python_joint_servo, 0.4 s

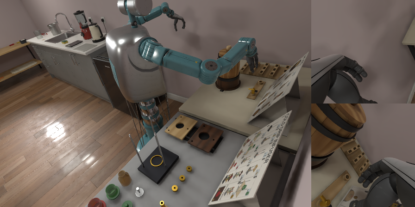R joints 62 52 -48 79 65 -59 -18, 616 -378 961, 13 -20 -97, 85 53 0, 41, tips 15 19 125, 24 74 126, 7 75 125. L joints 88 68 -70 95 70 -70 30, 559 403 1080, 0 1 -100, -100 -3 0, 56, tips 15 -11 125, 24 -82 126, 6 -82 126. Torso joints 326. Base. Camera -217 -1110 1575, 20 78 -60, 90 -39 -21
right.servo_j([1.075, 0.903, -0.835, 1.375, 1.126, -1.035, -0.322])
right.gripper.move(0.041)
right.move_thumb(0.015, 0.019, 0.125)
right.move_index(0.024, 0.074, 0.126)
right.move_middle(0.007, 0.075, 0.125)
left.servo_j([1.538, 1.184, -1.217, 1.665, 1.217, -1.228, 0.519])
left.gripper.move(0.056)
left.move_thumb(0.015, -0.011, 0.125)
left.move_index(0.024, -0.082, 0.126)
left.move_middle(0.006, -0.082, 0.126)
torso.move(0.326)
base.move(0.000, 0.000, 0.000)

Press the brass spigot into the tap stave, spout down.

right.servo_j([0.947, 0.837, -0.847, 1.211, 1.127, -0.835, -0.470])
left.gripper.move(0.057)
